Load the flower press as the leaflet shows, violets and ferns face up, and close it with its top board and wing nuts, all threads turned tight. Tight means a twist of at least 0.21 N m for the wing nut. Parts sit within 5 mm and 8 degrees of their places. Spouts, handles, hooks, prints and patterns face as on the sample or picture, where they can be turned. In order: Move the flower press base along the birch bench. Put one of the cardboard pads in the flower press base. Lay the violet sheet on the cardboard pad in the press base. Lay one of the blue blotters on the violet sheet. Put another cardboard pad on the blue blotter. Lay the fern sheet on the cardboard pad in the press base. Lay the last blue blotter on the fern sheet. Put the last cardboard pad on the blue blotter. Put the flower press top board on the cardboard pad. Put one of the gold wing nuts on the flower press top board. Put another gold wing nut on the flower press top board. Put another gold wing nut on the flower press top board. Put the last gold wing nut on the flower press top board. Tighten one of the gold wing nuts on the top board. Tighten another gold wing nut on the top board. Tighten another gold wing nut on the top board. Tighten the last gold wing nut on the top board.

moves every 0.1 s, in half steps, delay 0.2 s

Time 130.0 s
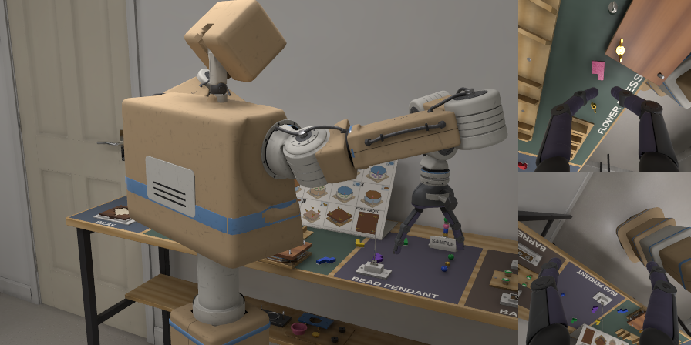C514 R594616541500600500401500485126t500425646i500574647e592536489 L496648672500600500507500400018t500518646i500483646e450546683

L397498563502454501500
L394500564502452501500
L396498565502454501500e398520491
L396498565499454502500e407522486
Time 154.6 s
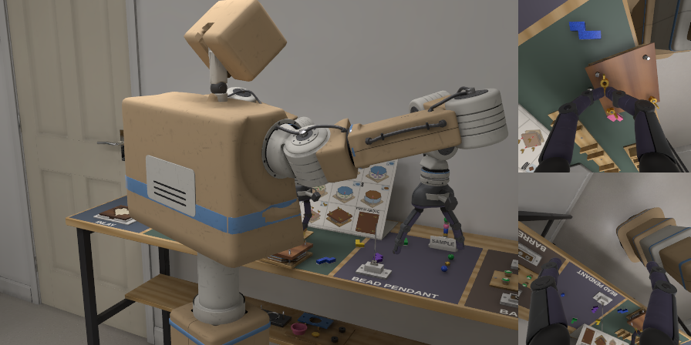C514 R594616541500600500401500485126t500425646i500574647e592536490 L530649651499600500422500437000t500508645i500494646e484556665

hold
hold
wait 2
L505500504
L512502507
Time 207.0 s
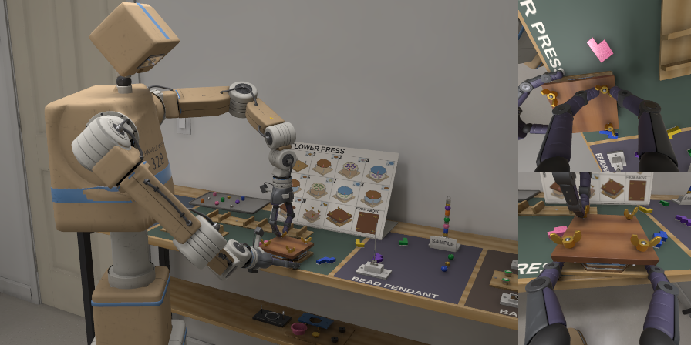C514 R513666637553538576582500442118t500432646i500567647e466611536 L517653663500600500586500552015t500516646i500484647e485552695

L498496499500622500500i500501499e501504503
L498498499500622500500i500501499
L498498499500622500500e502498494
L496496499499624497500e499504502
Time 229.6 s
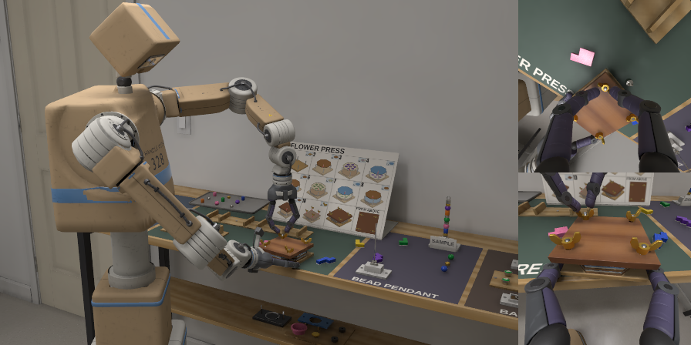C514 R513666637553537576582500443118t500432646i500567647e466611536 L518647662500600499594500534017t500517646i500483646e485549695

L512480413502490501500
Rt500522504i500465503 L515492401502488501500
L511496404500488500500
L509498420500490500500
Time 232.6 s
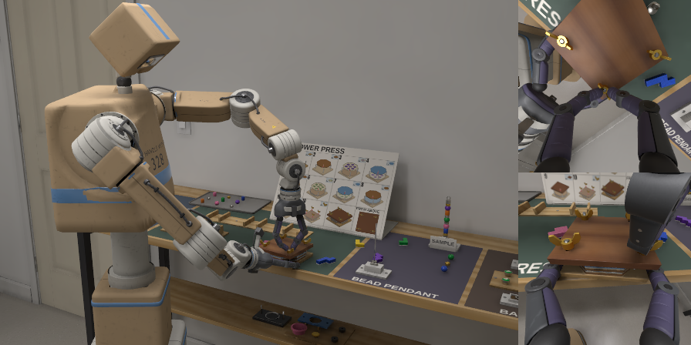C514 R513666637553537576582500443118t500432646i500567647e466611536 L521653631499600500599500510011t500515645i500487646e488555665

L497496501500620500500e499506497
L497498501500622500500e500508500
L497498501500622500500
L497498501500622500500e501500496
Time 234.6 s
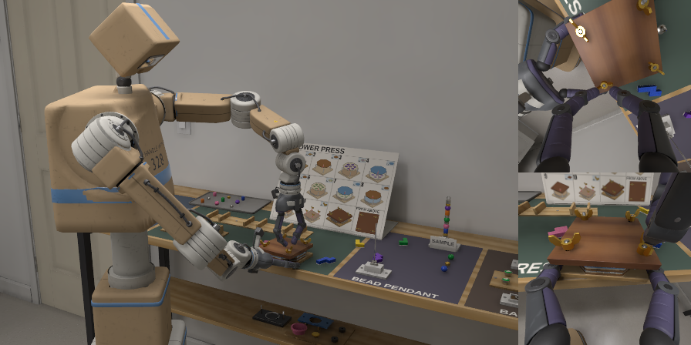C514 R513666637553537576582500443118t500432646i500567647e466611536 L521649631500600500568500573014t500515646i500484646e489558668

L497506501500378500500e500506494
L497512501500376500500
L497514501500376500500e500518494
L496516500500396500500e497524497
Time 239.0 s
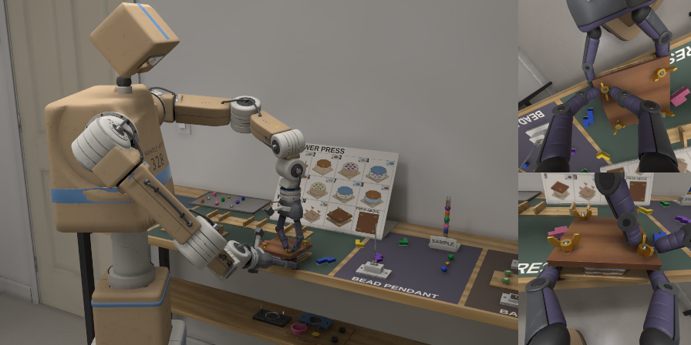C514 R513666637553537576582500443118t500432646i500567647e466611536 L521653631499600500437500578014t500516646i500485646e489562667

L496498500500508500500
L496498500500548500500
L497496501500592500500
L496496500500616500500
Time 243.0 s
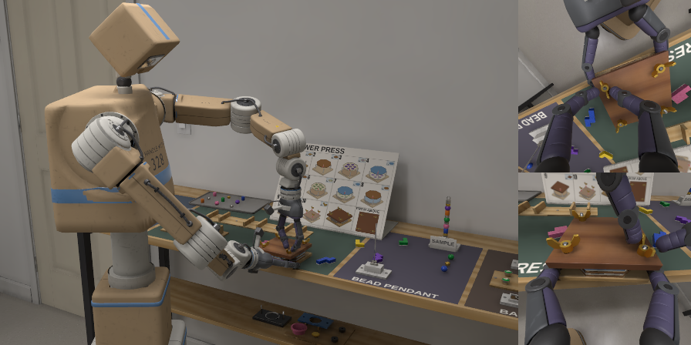C514 R513666637553537576582500443118t500432646i500567647e467611536 L521653631499600500449500586014t500516646i500485646e488562667

L496498500498620499500
L497498501501620498500
L497496501501620498500e499472485
L497496501500624500500i500501500
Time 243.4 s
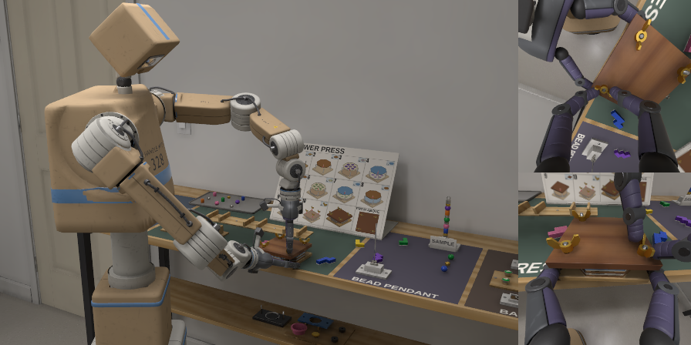C514 R513666637553537576582500443118t500432646i500567647e467611536 L521653631500600500522500598015t500516646i500484647e489558666

L496498500500624500500
L496498500500622500500e498496493
L497496501500622500500e501506498
L497498501500624500500
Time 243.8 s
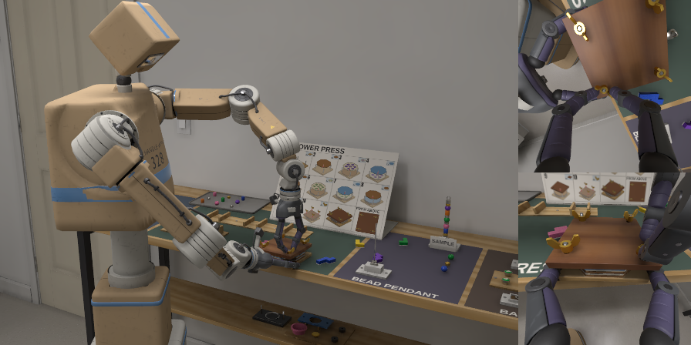C514 R513666637553537576582500443118t500432646i500567647e466611537 L521653631500600500589500545015t500516646i500484647e488553664

L497498501500624500500i500502500e500500494
Ri500467503 L496498500500624500500e501506498
L497498501500622500500e502504501
Re499496504 L497496501498622499500e500500500
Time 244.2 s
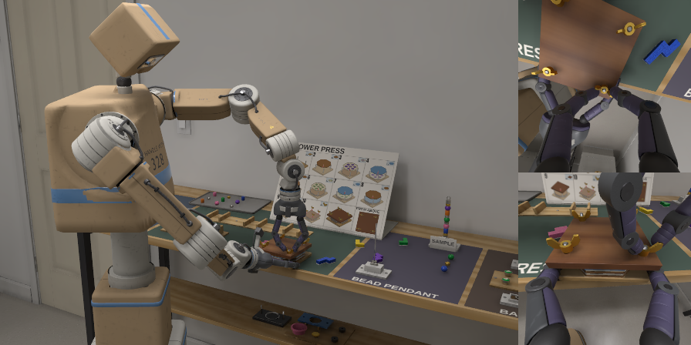C514 R513666637553537576582500443118t500432646i500567647e467612536 L521653631500600501591501458015t500516646i500485647e488554664

L497496501498622499500e501502503
L497498501501622498500e501504498
L497500501501606498500i500501499e503508499
L497494501500524500500
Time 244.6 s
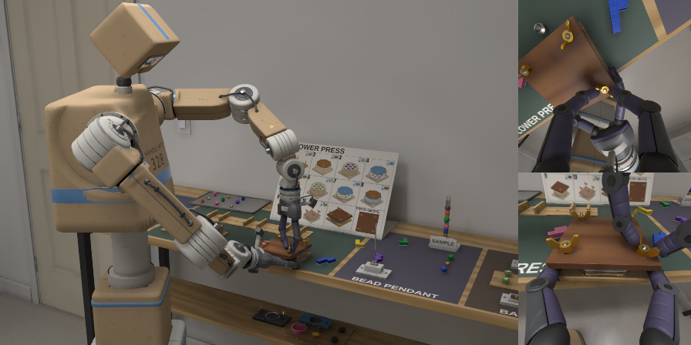C514 R513666637553537576582500443118t500432646i500567647e467611536 L521653631500600500525500403015t500517646i500485647e488554665

L497492501500434500500
L497490501500388500500t500498500
L496486499500380500500t500499500i500499500
L496484500500378500500t500501500
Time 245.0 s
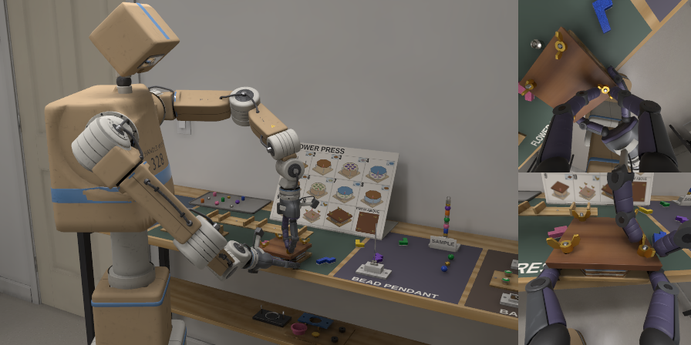C514 R513666637553537576582500443118t500432646i500567647e466611536 L521652631500600500556500417013t500515646i500486646e489556666

L497484501500378500500t500501500e499508502
L497486501500380500500e501498496
L498488499500376500500e500494494
L496494499500376500500e500498494
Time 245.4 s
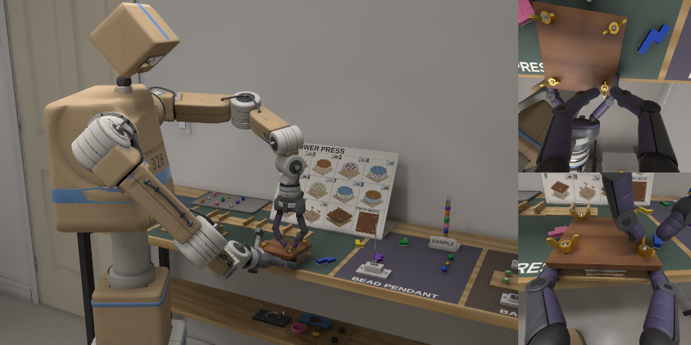C514 R513666637553537576582500443118t500432646i500567647e467611536 L521649631500600500600500490014t500516646i500485646e489558668

L496498500500376500500e500504496
L496498500500376500500e502502494
L497496501500378500500
L498498499500376500500e500504494
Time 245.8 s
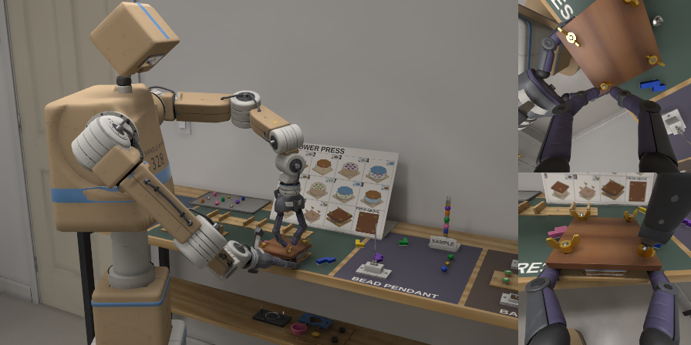C514 R513666637553537576582500443118t500432646i500567647e466611537 L521649631500600500570500572014t500516646i500485646e489557668

L497500501499376502500e500498494
L496506500499376502500
L496512500500378500500e500518496
L497516501500378500500e500514494
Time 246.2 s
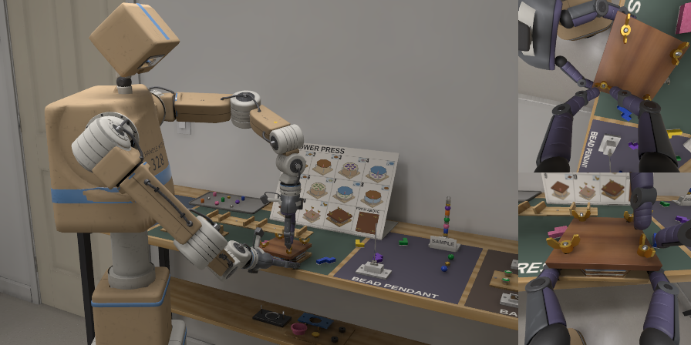C514 R513666637553537576582500443118t500432646i500567647e467611536 L521650631499600500499500600014t500516646i500485646e489559668

L498514499500386500500e498516493
L496508500500428500500
hold
L497498501500496500500
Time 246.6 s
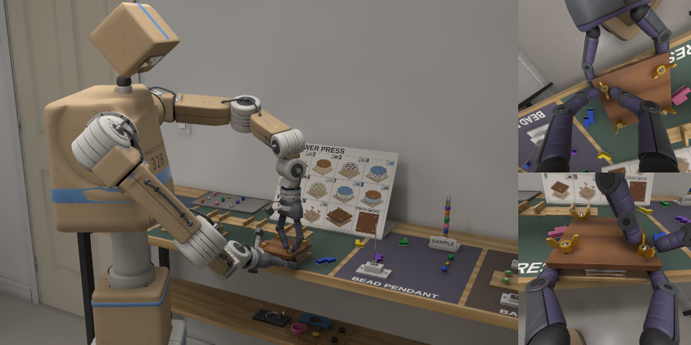C514 R513666637553537576582500443118t500432646i500567647e466611536 L521653631499600500431500573014t500516646i500485646e489562667

L498496499500500500500
hold
L496496500500508500500
L496496500500550500500
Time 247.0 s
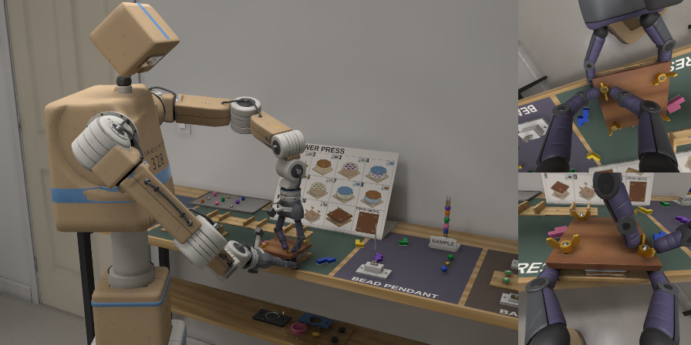C514 R513666637553537576582500443118t500432646i500567647e466611536 L521653631499600500430500572014t500516646i500485646e488562667

L497496501501594498500
L497498501500616500500
L498498499500622500500
L496498499500624500500e498474484
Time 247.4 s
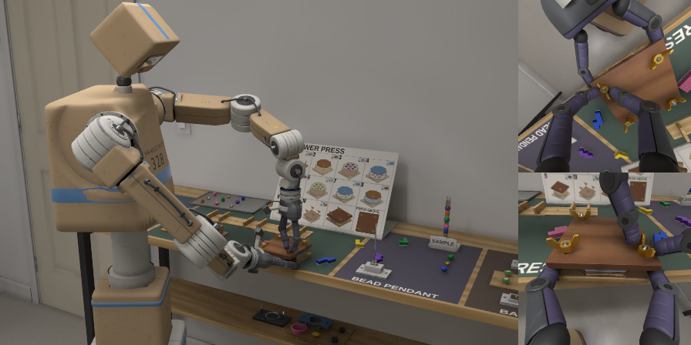C514 R513666637553537576582500443118t500432646i500567647e466611536 L521653631499600500478500598014t500516646i500485646e489559666

L496496500498624499500
L497496501500620500500
L497496501500620500500t500499500e501496492
L496498500500622500500
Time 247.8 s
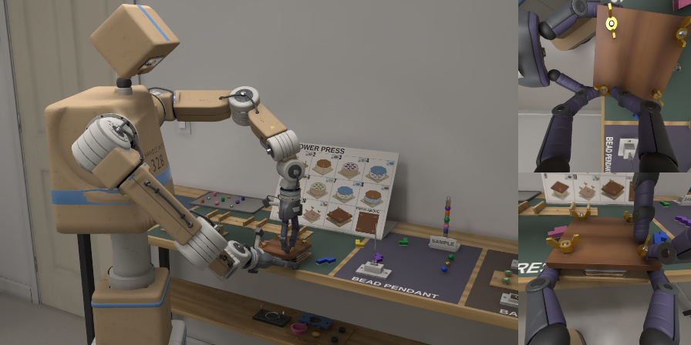C514 R513666637553537576582500443118t500432646i500567647e467612536 L522653631500600500562500578016t500516646i500484646e488554664

L495498502500620500500e501504498
L495498502500622500500i500501500e500508500
L497498501500622500500e501508498
L497498501500624500500e501504496
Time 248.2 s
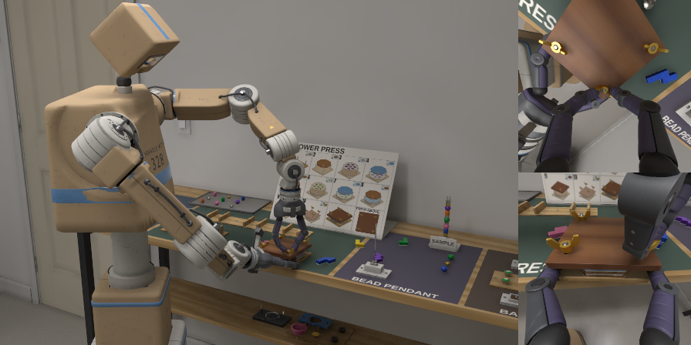C514 R513666637553537576582500443118t500432646i500567647e467611536 L521653631500600500600501490015t500516646i500484646e488554664

L497496501498622499500t500498499e502498501
L497496501498622499500e502498501
L499498502501620498500e501504498
L497498501501622498500e501504498
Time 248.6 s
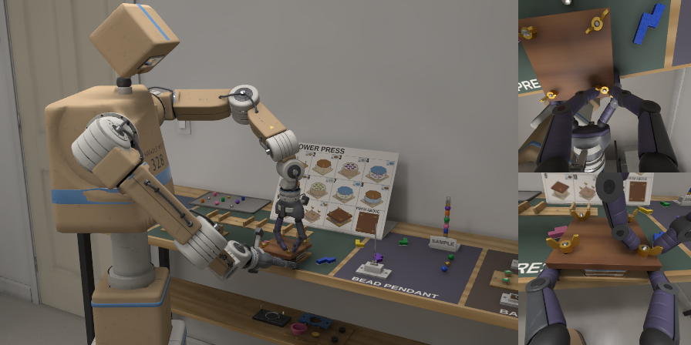C514 R513666637553537576582500443118t500432646i500567647e467611536 L521653631500600500556500417015t500516646i500485647e488553664

L497496501500608500500e500508500
L497494501500526500500
L497494501500436500500i500501500
L497488501500388500500
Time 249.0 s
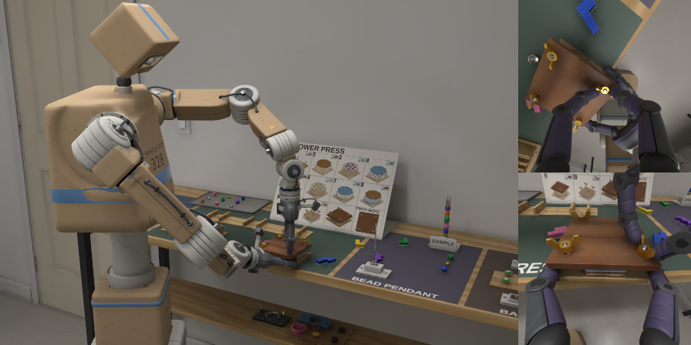C514 R513666637553537576582500443118t500432646i500567647e467611536 L521653631500600500516500401014t500515646i500485647e488555665

L496484500500376500500t500501500
L496484500500378500500
L496484499500378500500e497508501
L496488499500380500500e502500494
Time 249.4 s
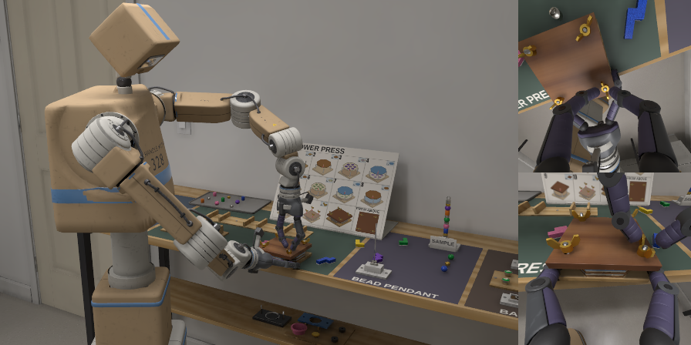C514 R513666637553537576582500443118t500432646i500567647e467611536 L521650631500600500587500450014t500516646i500485647e489558668

L498490499500378500500e498492495
L497494501500378500500i500499500e500498496
L497496501500376500500e500502496
L496498500500380500500e500502494
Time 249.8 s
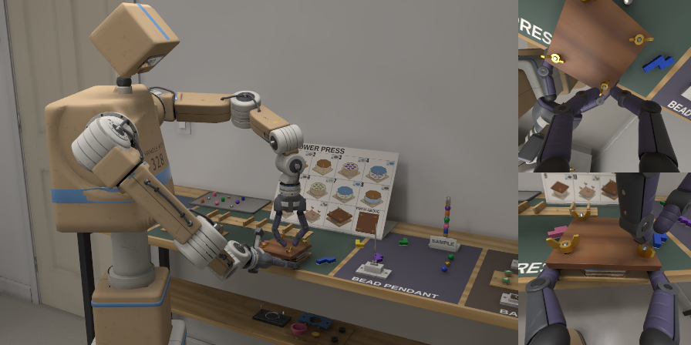C514 R513666637553537576582500443118t500432646i500567647e466611536 L521649631500600500594500535014t500516646i500485647e489557668

Re503504499 L496498500502376501500e498502493
L498496499500376500500e500500494
L497500501500376500500e501508496
L497504501500378500500e500510496
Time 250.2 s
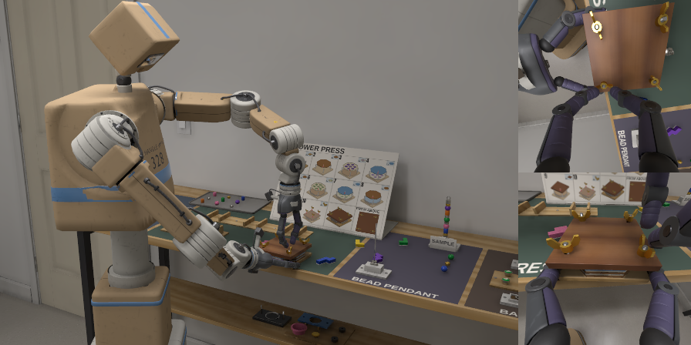C514 R513666637553537576582500443118t500432646i500567647e467611536 L521649631500600500542500591015t500516646i500484647e489558667

L496514500499376502500e498520495
L496516499500376500500e496516494
L496514500500392500500e500516494
L497506501500478500500
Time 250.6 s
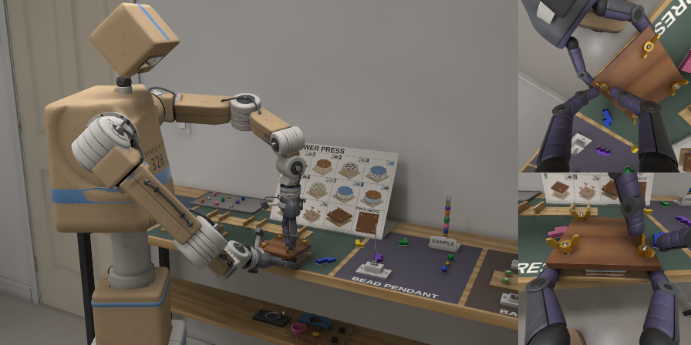C514 R513666637553537576582500443118t500432646i500567647e467611536 L521652631499600500455500590015t500516646i500484647e489560667

L497502501498564499500
L496498500498612499500
L497496501500622500500
L498496499501624498500
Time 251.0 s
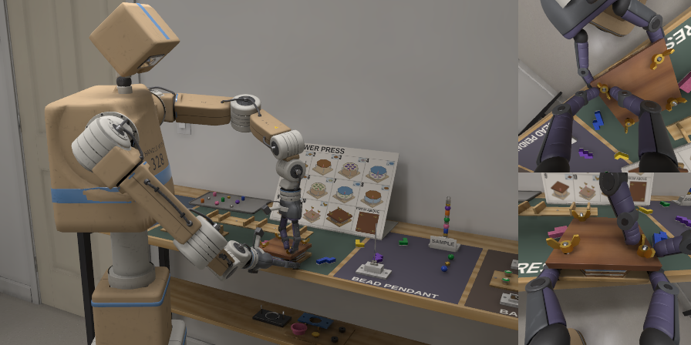C514 R513666637553537576582500443118t500432646i500567647e467611536 L521653631499600500488500599015t500516646i500484647e489559667

L498496499501624498500i500501500
L496498500500620500500
L496498500500624500500
L497496501500624500500t500499500e498496493
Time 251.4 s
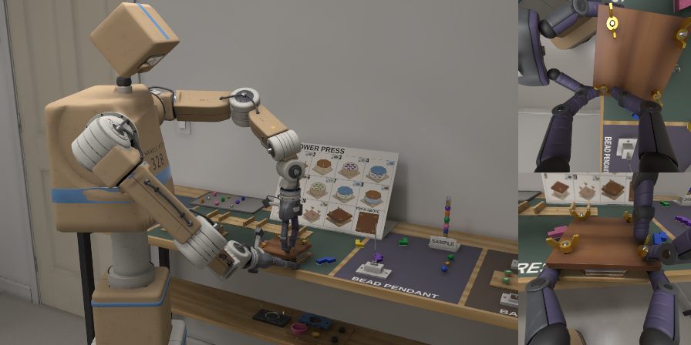C514 R513666637553537576582500443118t500432646i500567647e466611536 L521653631500600500562500579016t500517646i500484647e488555665

L496498500500622500500e501508498
L497498501500622500500i500502499e501508498
L497498503500622500500e499504497
L497498503500622500500t500498500
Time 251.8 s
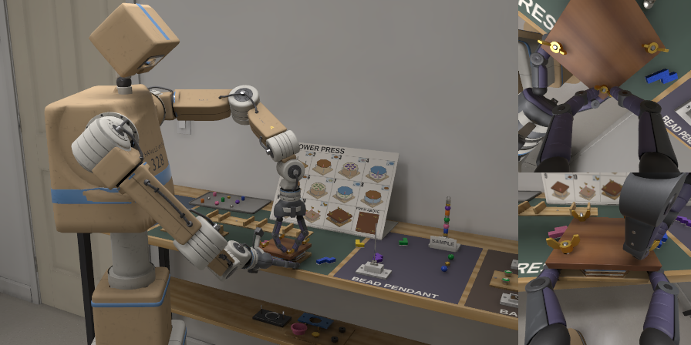C514 R512666637553537576582500443118t500432646i500567647e467611536 L521653631500600500600500501016t500516646i500484647e488554664

L497498501500624500500e501500496
L497496501501624498500e504506501
L497496501498622499500e502506505
L497498501498624499500e499504502
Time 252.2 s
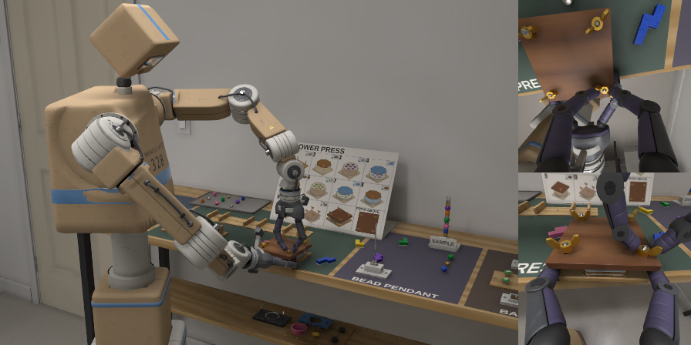C514 R513666637553537576582500443118t500432646i500567647e467611536 L521653631500600501565500424014t500516646i500485646e488554664

L497498501500606500500i500501500e503508499
L497494501501528498500
L497492501500434500500
L497488501500386500500
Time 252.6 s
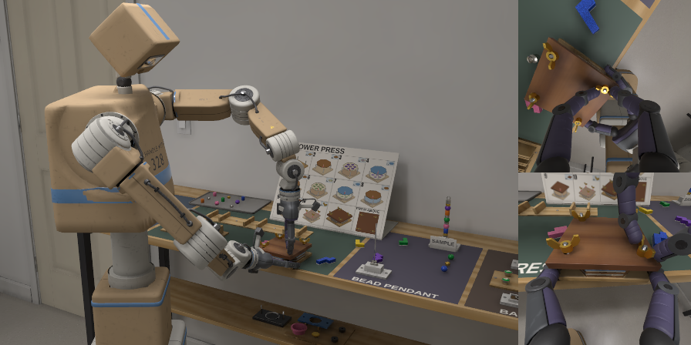C514 R513666637553537576582500443118t500432646i500567647e467611536 L521653631500600500509500400014t500516647i500485646e488555665

L496486500500380500500i500499500
L496484500500380500500t500501500e501512503
L498484499500378500500e498508499
L496486499500376500500e501504496
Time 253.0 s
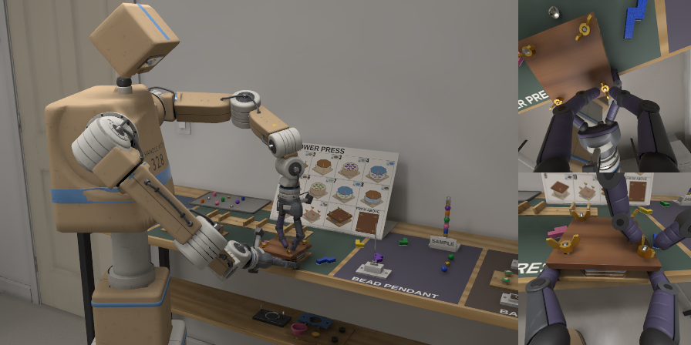C514 R513666637553537576582500443118t500432646i500567647e467611536 L521650631500600500586500449014t500515646i500485646e489558668

L496490499502376501500e497500490
L497492501500376500500e500496494
L497496501500378500500e500502496
L497498501500376500500e500504494
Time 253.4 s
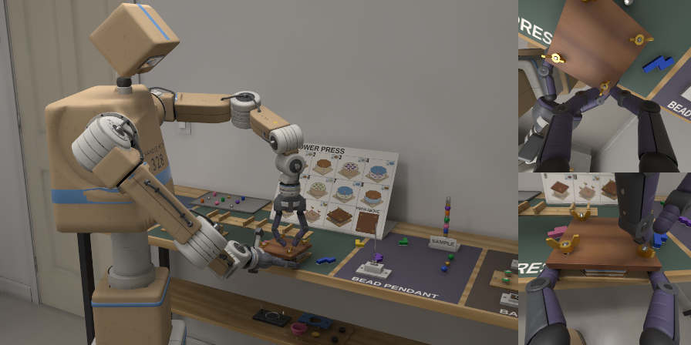C514 R513666637553537576582500443118t500432646i500567647e466611536 L521649631500600500594500535015t500516646i500485646e489558668

L496500499499376502500e501502492
L498496499500376500500e500500494
L496500500500376500500e501504496
L496506500500378500500
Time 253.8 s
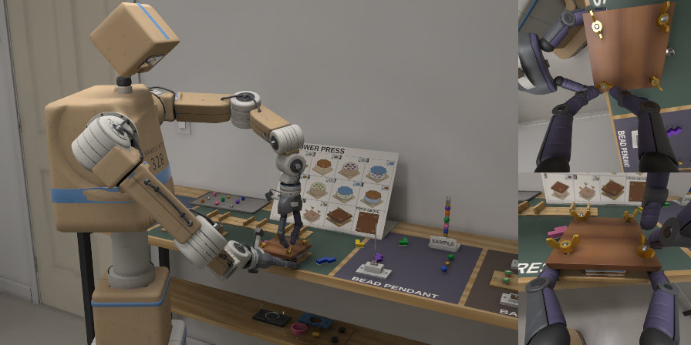C514 R513666637553537576582500443118t500432646i500567647e466611536 L522649631500600500532500595015t500516646i500485646e489558667

L497512501500378500500e500516494
L497516501500376500500e498516495
L497514501500384500500e497516497
L496508500500426500500e500510494
